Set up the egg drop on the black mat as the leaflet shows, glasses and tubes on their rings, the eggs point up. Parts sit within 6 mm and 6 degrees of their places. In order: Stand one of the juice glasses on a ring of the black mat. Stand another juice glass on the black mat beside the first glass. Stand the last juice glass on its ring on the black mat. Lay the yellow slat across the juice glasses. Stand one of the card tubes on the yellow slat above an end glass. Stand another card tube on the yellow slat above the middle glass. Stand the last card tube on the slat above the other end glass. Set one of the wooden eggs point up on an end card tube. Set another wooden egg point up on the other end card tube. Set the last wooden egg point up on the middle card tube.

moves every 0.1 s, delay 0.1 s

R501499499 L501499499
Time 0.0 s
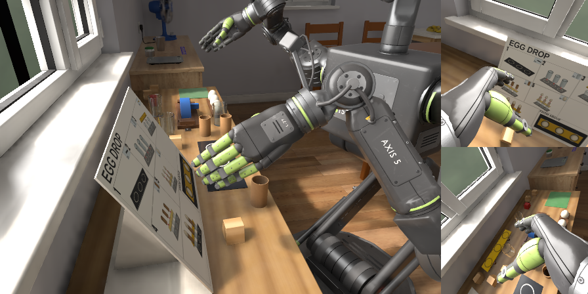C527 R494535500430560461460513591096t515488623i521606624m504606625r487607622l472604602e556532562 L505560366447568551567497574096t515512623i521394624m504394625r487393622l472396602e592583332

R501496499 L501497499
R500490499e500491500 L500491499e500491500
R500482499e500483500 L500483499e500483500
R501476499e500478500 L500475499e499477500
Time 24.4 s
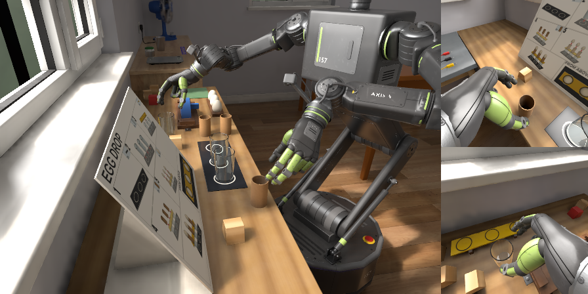C527 R458586507471582451414500551073t515503624i524591626m506591625r490540566l479538559e514565589 L535590402445583507514501599073t515497624i524409626m506409626r490459566l479461559e634551390

R501499500
hold
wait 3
R502499499
hold
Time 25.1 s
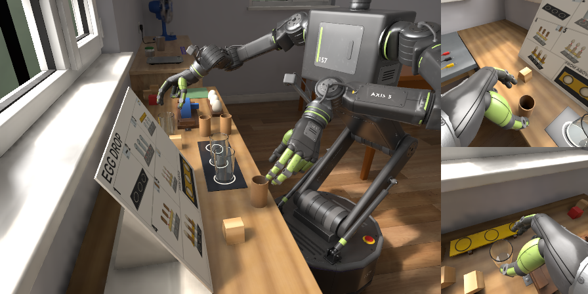C527 R458587507471582451414500551073t515503624i524591626m506591625r490540566l479538559e514565589 L535590402445583507514501599073t515497624i524409626m506409626r490459566l479461559e634551390

R501499500
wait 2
R498508496
R495518492
R494523489
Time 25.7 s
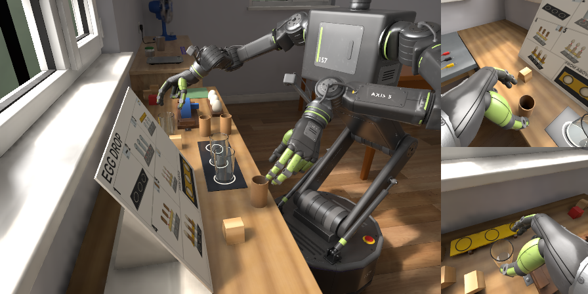C527 R457589505471582451414500551073t515503624i524591626m506591625r490540566l479538559e514567587 L535590402445583507514501599073t515497624i524409626m506409626r490459566l479461559e634551390

R495522490
R497517492
R498510495
R499504498
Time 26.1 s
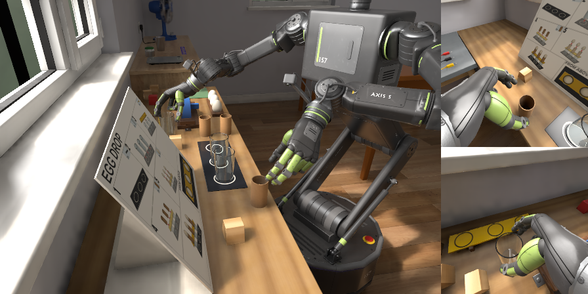C527 R455597502471582451414500551073t515503624i524591626m506591625r490540566l479538559e515571584 L534590402445583507514501599073t515497624i524409626m506409626r490459566l479461559e634551390

hold
hold
hold
R501499500t500505500i500495500m500494500
Rt500512500i500489500m500488500
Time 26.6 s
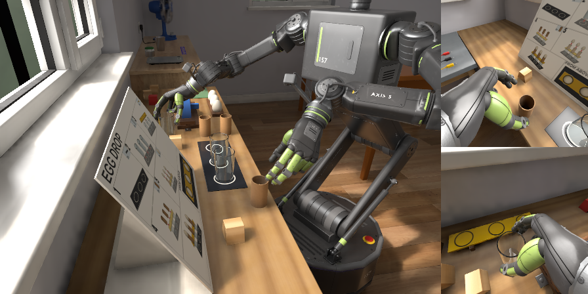C527 R455599501471582451414500551073t515503624i524590626m506591625r490540566l479538559e515571583 L535590402445583507514501599073t515497624i524409626m506409626r490459566l479461559e634551390

R501500500i500489500m500488500
Rt500511500i500489500m500488500
Rt499500500i500495500m500495500
Rt500501500i499499500m500499500
